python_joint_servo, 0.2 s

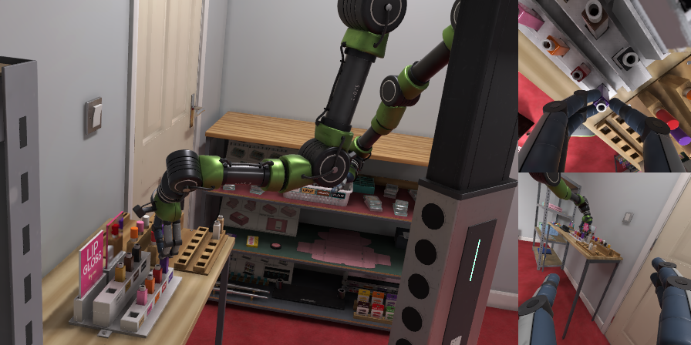R joints 11 40 1 40 -107 -84, 469 -91 113, -3 100 1, 90 2 43, 126, tips 0 -75 146, 12 74 147, -12 74 147. L joints 75 5 90 40 -85 101, 263 618 80, 1 1 -100, 100 -6 1, 11, tips 0 15 145, 12 -13 147, -12 -13 146. Torso joints 800. Base. Camera -835 1248 705, 74 -60 -31, -61 -79 10
right.servo_j([0.198, 0.698, 0.024, 0.701, -1.866, -1.472])
right.gripper.move(0.126)
right.move_thumb(0.000, -0.075, 0.146)
right.move_index(0.012, 0.074, 0.147)
right.move_middle(-0.012, 0.074, 0.147)
left.servo_j([1.306, 0.084, 1.563, 0.691, -1.490, 1.768])
left.gripper.move(0.011)
left.move_thumb(0.000, 0.015, 0.145)
left.move_index(0.012, -0.013, 0.147)
left.move_middle(-0.012, -0.013, 0.146)
torso.move(0.800)
base.move(0.000, 0.000, 0.000)

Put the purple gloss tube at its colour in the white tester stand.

left.servo_j([1.306, 0.085, 1.542, 0.692, -1.475, 1.755])
left.gripper.move(0.000)
left.move_thumb(0.000, 0.001, 0.139)
left.move_index(0.012, -0.001, 0.142)
left.move_middle(-0.012, -0.002, 0.141)
